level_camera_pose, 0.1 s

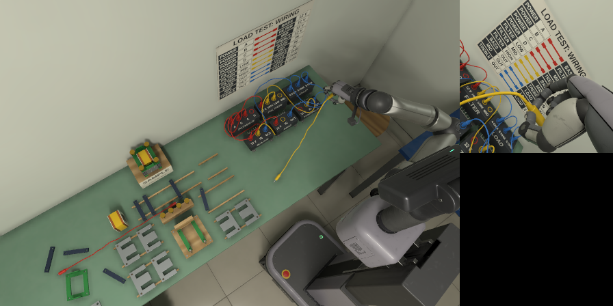R 372 992 654, -18 94 28, -65 -33 68, 1, tips 17 29 90, 17 47 91, 5 38 53, -9 36 47. Base. Camera 1329, 1 92 40, 100 -1 0
R593748414482594528435467568001t500500500i500500500m500500500r500500500 B500500500

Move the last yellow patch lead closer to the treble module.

R605762418488596524436474573000t500508496i500492495r500499501
